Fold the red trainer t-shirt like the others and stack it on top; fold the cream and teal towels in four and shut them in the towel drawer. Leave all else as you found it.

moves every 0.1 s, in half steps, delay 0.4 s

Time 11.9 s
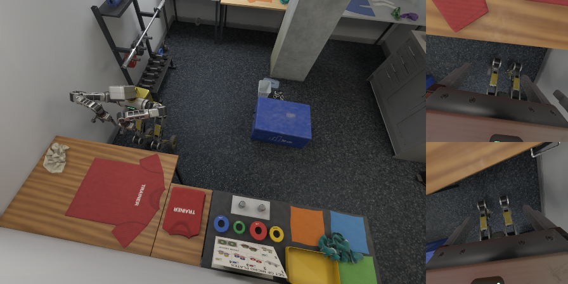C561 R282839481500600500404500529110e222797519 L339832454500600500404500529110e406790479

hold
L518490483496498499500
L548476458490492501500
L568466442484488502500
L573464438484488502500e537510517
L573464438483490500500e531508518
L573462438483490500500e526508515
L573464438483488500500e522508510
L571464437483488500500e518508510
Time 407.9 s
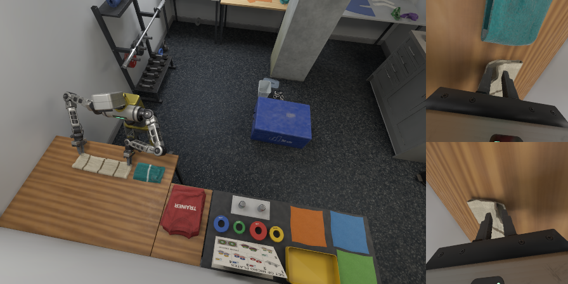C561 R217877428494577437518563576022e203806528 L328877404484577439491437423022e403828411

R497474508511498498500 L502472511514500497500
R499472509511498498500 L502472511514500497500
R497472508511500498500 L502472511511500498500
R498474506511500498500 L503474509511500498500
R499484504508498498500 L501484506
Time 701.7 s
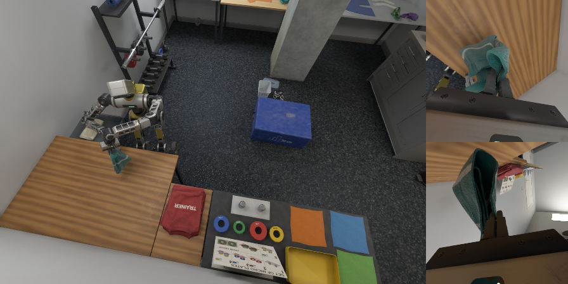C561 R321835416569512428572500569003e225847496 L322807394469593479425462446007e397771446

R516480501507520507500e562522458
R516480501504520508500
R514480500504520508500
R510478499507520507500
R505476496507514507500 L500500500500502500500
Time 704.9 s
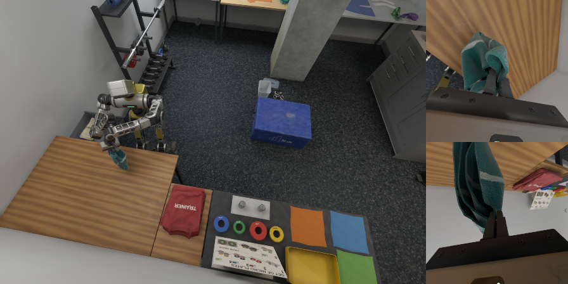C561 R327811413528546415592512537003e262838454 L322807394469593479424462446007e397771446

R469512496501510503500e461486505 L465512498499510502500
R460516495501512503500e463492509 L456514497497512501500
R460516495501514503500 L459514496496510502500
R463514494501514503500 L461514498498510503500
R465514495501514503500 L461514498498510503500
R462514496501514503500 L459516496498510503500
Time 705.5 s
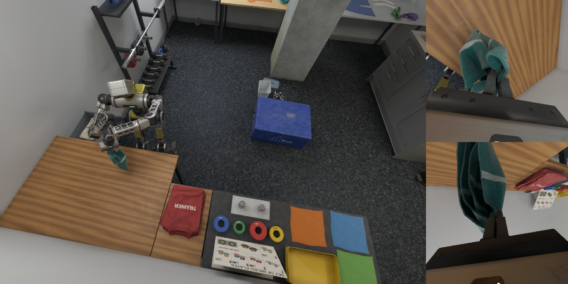C561 R323813412523546414594513532003e256836456 L317809394467592480423461450007e392773446

R462514496499512502500 L461514498498512503500
R462514496499512502500 L461514498498512503500
R462514496501514503500 L459514496498510503500
R463516494501514503500 L459514496496510502500
R465516495501514503500 L461514498496510502500
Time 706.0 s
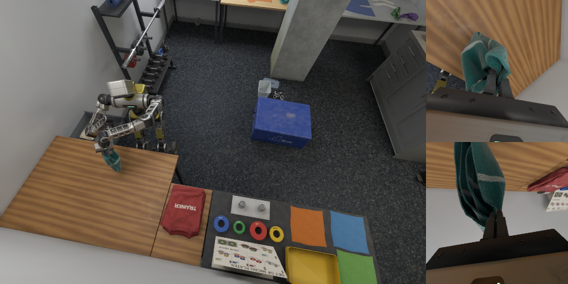C561 R312817411512547412597515521003e249837459 L306813393463591481420459458007e383777445

R466516497502514501500e487514515 L462516499498510503500
R468520498502512501500 L468520498498510503500
R472524495499510502500 L475526498498508503500
R479530495498508503500 L481530497497504505500
R483534496498506503500 L488534497497500505500
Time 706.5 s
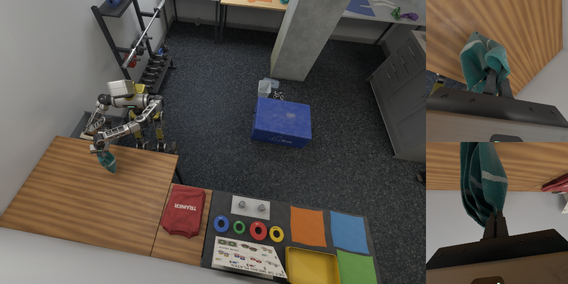C561 R303821410501547412598516510003e245838462 L296817392460590483417456465007e375780445

R486538496499506504500 L492536497499500504500
R489536498499506504500 L497534498499500504500
R497532501 L502534501497500505500
R508528503499504502500 L512528503
R516524506501504503500e524526504 L522524507499502504500
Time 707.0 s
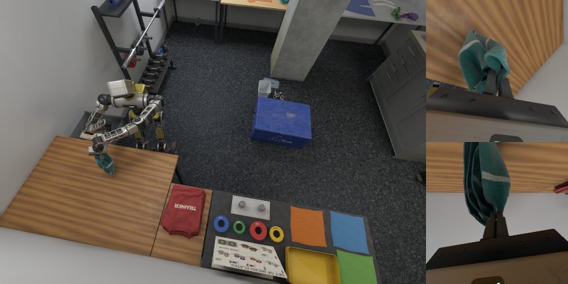C561 R296829409492546412598519501003e240842469 L290825392455588483417452470007e371786444

R523522508501504503500e533528498 L528520509499502504500
R529518510 L533518512498500503500
R530516513502504501500 L533516512498500503500
R530516513 L533514512e547496498
R529518510501502503500 L533516512501502503500
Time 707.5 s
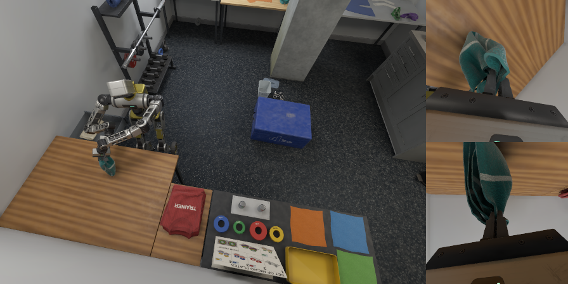C561 R297836409488546412598521498003e241846471 L292833392453586482419449471007e378789442

R529518510501502503500 L533516512
R529516510502502501500 L533518512499500502500
R528516512502502501500 L533518512499500502500
R528518512 L533518512
R529520510502502501500 L533518512501500503500
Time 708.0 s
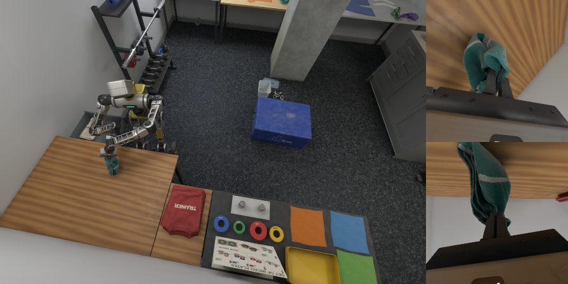C561 R305841412486546413597523496003e250850469 L300837396450585482420447471007e391789441

R529522510 L533520512
R529522510503500502500 L533524512
R530524513 L533526512
R530526513502500501500 L534526511
R531526511503500502500 L535526512
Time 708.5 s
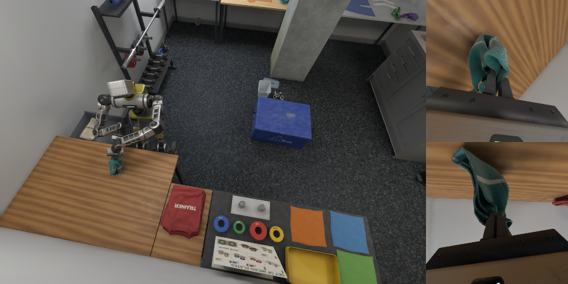C561 R313847415483547414597524495003e259853467 L310843399449584481421446471007e404791441

R529524510 L533524512
R517516507 L519516508
hold
L500500500
R500500500 L500498500
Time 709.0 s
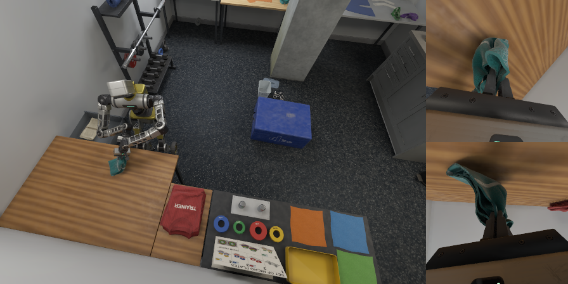C561 R322853418483549415597525496003e266856467 L320850402449584481421446471007e413794443

hold
hold
hold
hold
hold
hold
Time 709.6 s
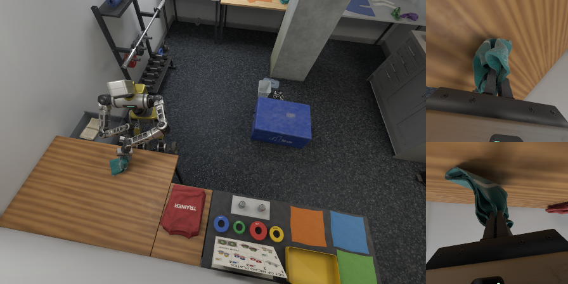C561 R323855419483550415597525496003e266856468 L321851403449584481421446471007e414794444

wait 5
R508510503502502501500 L508510503
R516518506 L516520506
R519522508503500499500 L520524506
R519522508504500501500 L517522507498500499500
R519522508 L517522507e514502504
R519522508502500501500e518510510 L519522508e512502503
R519522508502500501500 L519522508
R517522507503500502500 L519524508
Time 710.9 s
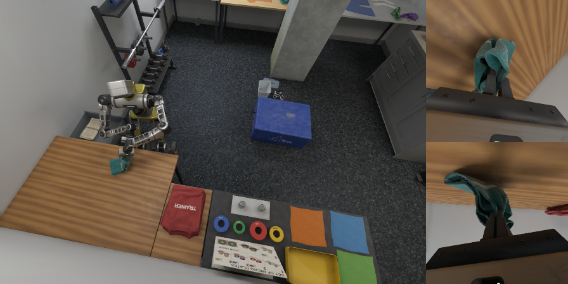C561 R326859420483551416597525496003e269858469 L324855404449584481421446471007e417796444

R520520506 L517522507500502500500
R520522506503500499500 L518522505501502498500
R517524507504500501500 L518524505501500498500
R517526507 L517528507501500498500
R517526507503500502500 L514528507
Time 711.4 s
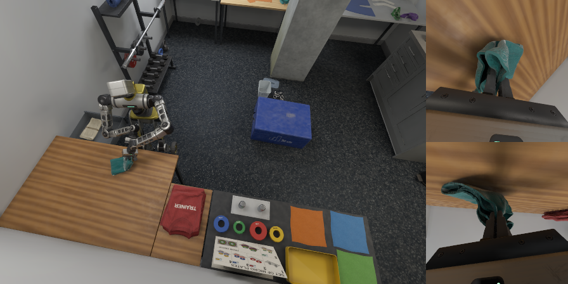C561 R331864422482553417596527496003e273860470 L329861406450584481421446471007e420797446

R517524507504500501500 L516526506499500497500
R517524507504498501500 L516528506
R516526506 L516528506501500498500
R516526506503500499500 L517528507501500498500
R516524506504500501500 L516526506
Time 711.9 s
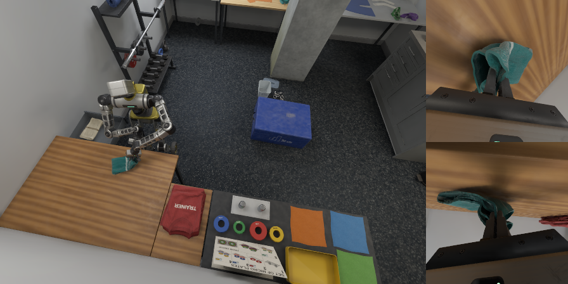C561 R336871424482555419596528497003e277861472 L333868408451585482420448471007e423800447

R511514505 L509516504
R503506502 L503506502501502498500
L500500500
hold
hold
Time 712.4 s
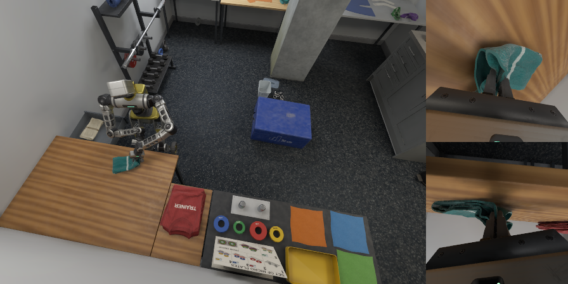C561 R341878425482558421596528499003e281863474 L338876409453586482419449470007e426804448

R503500502498502503510
R508502506497504505517
R512502508498504503500
R510500509
R508498513
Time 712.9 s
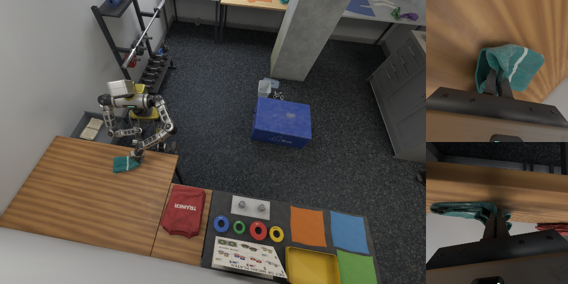C561 R341878426482558421596528499005e281863474 L338876409453587483419450470007e425804448

R505496518
R504494519e505508513
R501494520e505510518
R499490519e502510518
R498488518501498498500e500510517
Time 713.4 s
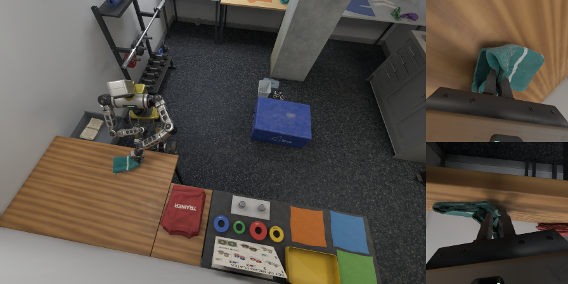C561 R343878428479556420595530497020e284863475 L338876409453587483419450470007e425804448

R497486519e499510516
R494488520501498498500e499510516
R495486518e499510516
R496488517501498498500e499510516
R498492511e501506510
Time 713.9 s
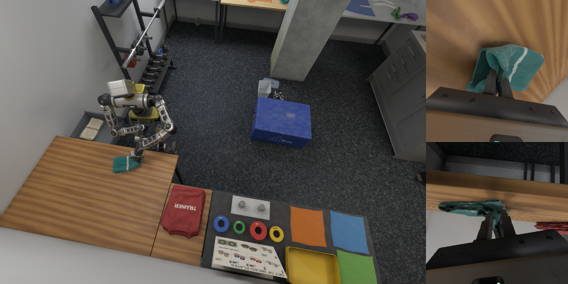C561 R343876434481557420596529498020e285866480 L338876409453587483419450470007e425804448

hold
hold
hold
L499502502500498500509
L499502502500498500519
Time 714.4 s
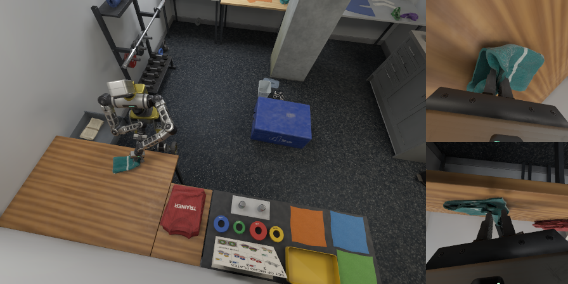C561 R342873438483558420596528499020e285868483 L338876409453587483419450470007e425804448

L501502503501500496500
L505500503503500492500
L514502504505500489500
L523504508506500484500
L528504509506500484500
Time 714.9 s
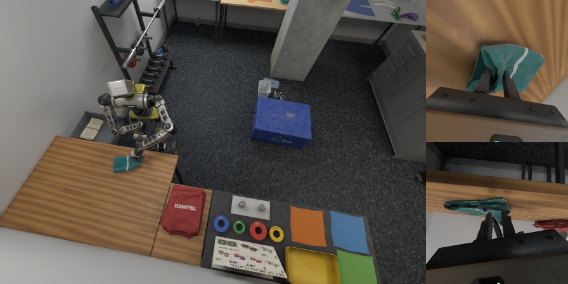C561 R342873438482558420596528499020e285868483 L338876409454587483418451470026e425803448

L527502511504500486500
L527504511504500486500
L527504511506500487500e500486500
Re499500502 L527500511506500487500e502484501
L528498509503500488500e505486503
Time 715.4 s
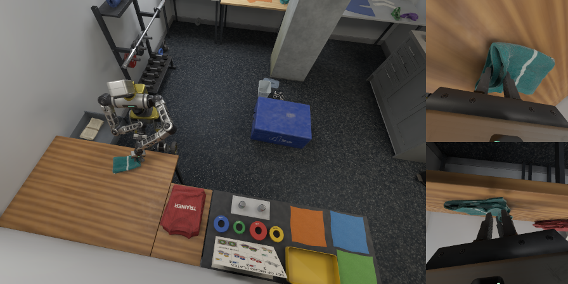C561 R342873438482558420596528499020e285868483 L344877412465593487413463468026e424801447

L527500511505500489500e505490503
L526496508504500491500
L518490505503500492500
L513484502
R500500500 L511482498502500497500
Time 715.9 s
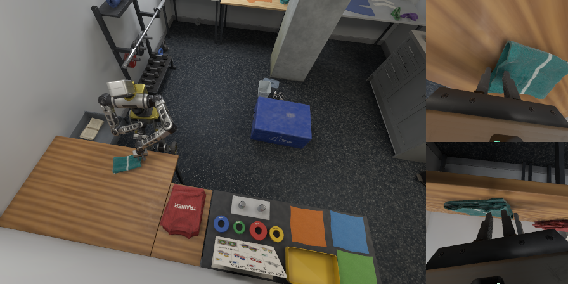C561 R342873438482558420596528499020e285868483 L351877414476597491409475466026e425797448

L509482497502500497500
L508482496501500496500
L509482497
L510482499502500497500
L510484499502500497500
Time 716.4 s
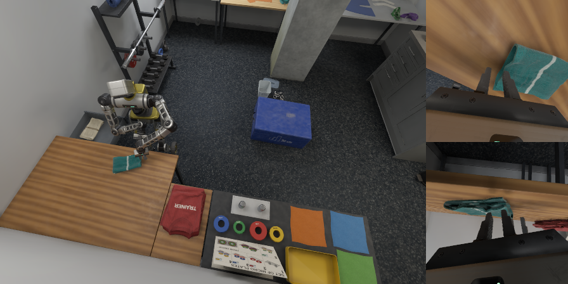C561 R342873438482558420596528499020e285868483 L355874415481598493408479466026e426795449

L506490499
L503496499
hold
hold
R483488486498492496503e475508512 L513492499499492502500
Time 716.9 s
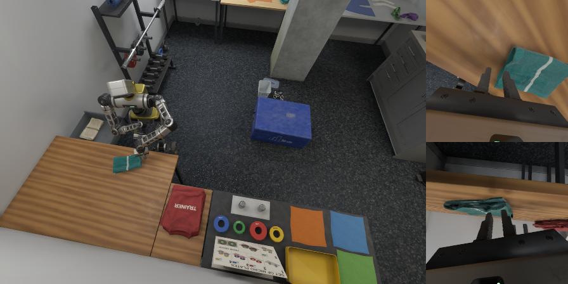C561 R342873438482558420596528499020e285868483 L358869414484598494408482466026e427792449

R464474471497484493504e451512523 L526482501499486502500
R456470465496482492500e438506514 L531478504499482502500
R456470465496484492500 L531480504501482503500
R457470467497484491500 L531480501499482504500
R457470467497482491504 L531478501499482504500
R456470465497482491500 L531478501499482502500
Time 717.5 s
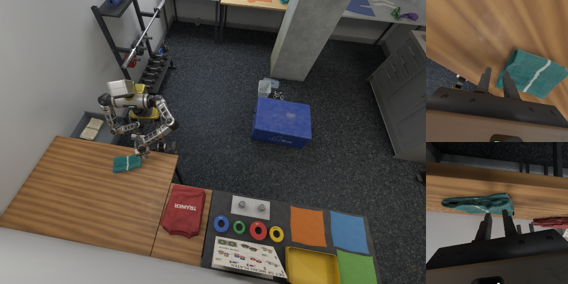C561 R339870435489558419597526505024e280869485 L360867414483598492410481461026e430791451

R456470465497484491500 L531480501499482502500
R457472467497484491500 L532480502501482503500
R459474468497484493505 L534478503499482504500
R458478469500486493500 L532478502499480504500
R459484468502486494503 L533478501501480503500e526488530
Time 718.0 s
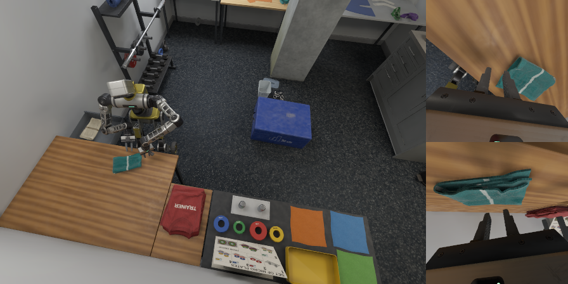C561 R325861424509555417596517521028e257865484 L370860415482598488419478445026e440789459

R460490466503488495500 L535476502499480502500
R460492466506488494503 L535476502498480503500
R459492468506488494500 L535476502499480504500
R459492468505488496503 L535476502501480503500
R461492469505488496500e463466509 L535478502499480502500
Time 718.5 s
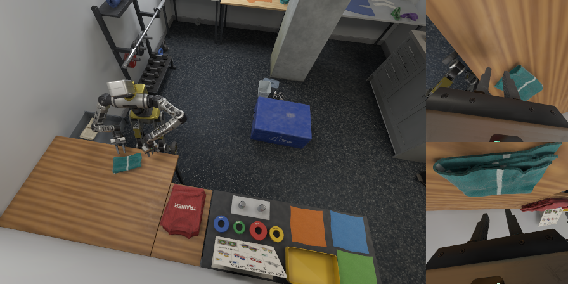C561 R315856417523553419594511533036e242857485 L378855415481597485430476433026e446787465

R461492469505488496503e468468508 L535478502498480503500
R464494471506488494500 L534478503499480504500
R469494472506490494500 L531480501501482503500
R474500478514498500500 L526484501499486502500
R480508484525504505504 L519488501499490502500
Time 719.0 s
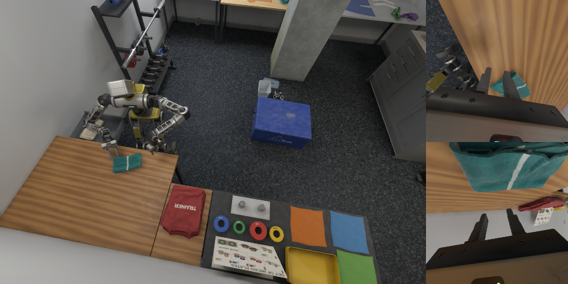C561 R304853407534556425590505544042e229847487 L387848416481596480445473421026e452787473

R486514488529506507500 L516490501499492502500
R490516491530506508500 L512492501500494500500
R493516493530506508500 L512492501500494500500
R490514493529506507504 L512492501502494501500
R490514493529506507500 L512492501501494503500
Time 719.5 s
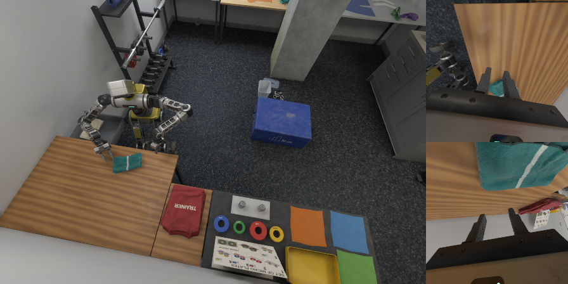C561 R296853400538566435588497548049e226839482 L395843416482595476459471414026e457788481

R490512493530506508500 L512492501499492502500
R492512494530506508500 L512492501500492500500
R494514498528506509504 L509494501500494500500
R497514501526506508500 L506496499
R499514502526506508500 L504498501
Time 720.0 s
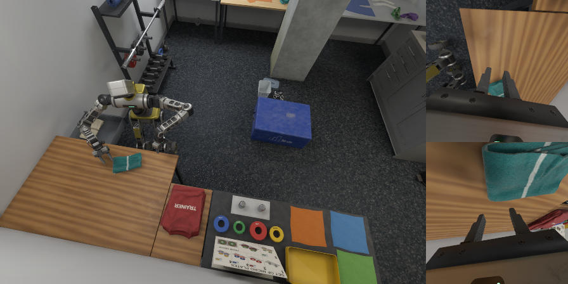C561 R293857398529584455591491541053e232836472 L399841417482595475465470411026e458789483

R499514504524504507500
R501516506524504507504
R501516506524506507500
R503514507524506507500
R502514508524504507500e518478476
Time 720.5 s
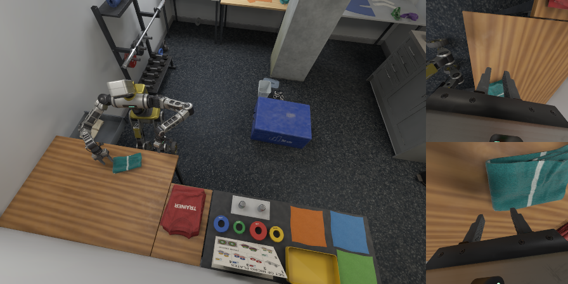C561 R292860398521594475593488534057e238833465 L401840417483595474468470410026e458789484

R503514507523504506500e515472478
R501508503514504504500e509482487
hold
R499500502500500500500
hold
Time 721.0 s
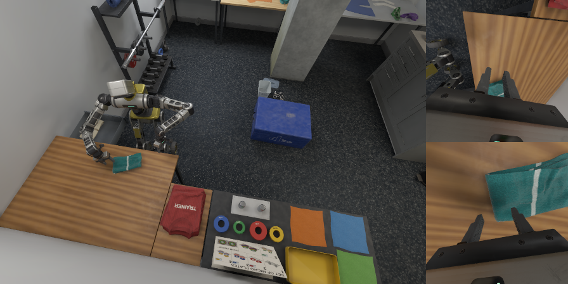C561 R293865400514599499596486526061e245829457 L401840417483595474468470410026e459789484

R498504499
R498518499
R500534500
R500542500
R500542500
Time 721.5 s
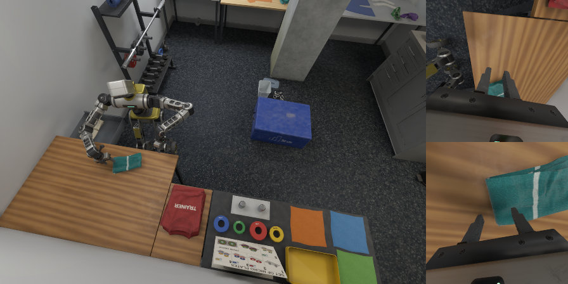C561 R293866401513599503596486525061e245828457 L401840417483595474468470410026e459789484

R500540500501500498500
R497538501
R497524501
R500508500
hold
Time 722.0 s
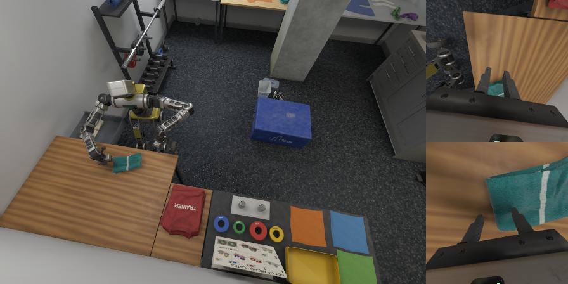C561 R293874400513599503596486525061e246831458 L401840417483595474468470410026e459789484

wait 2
R500502500
R500506500
R502508501
R502508501
R502508501
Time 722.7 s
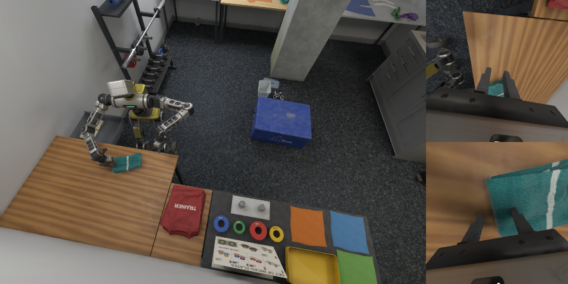C561 R292879401514599503596486525061e246833459 L401840417483595474468470410026e459789484

R500508500
R500508500
R500508500
R502508501
hold
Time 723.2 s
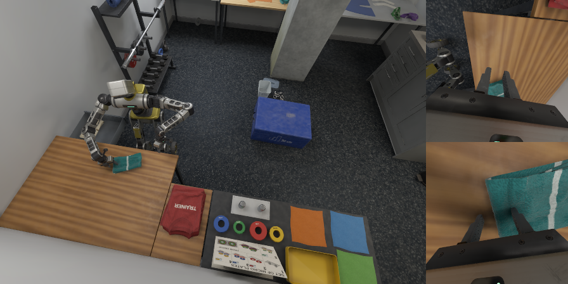C561 R293881401514599503596486525061e246834459 L401840417483595474468470410026e459789484

R500506500
hold
hold
R500506500
hold
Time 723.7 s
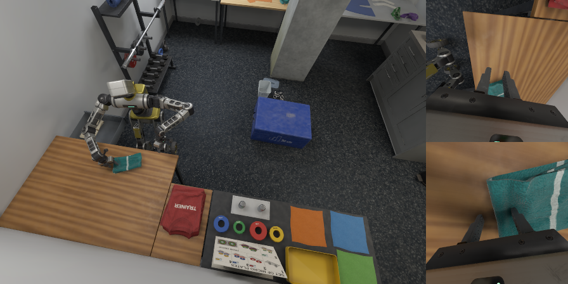C561 R293883401514599503596485525061e246835459 L401840417483595474468470410026e459789484

R502506501
hold
hold
R500506500
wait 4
R502508501
hold
hold
R502506501501500503497
hold
R502508501501502503496
R504508501
R504508501499500502496
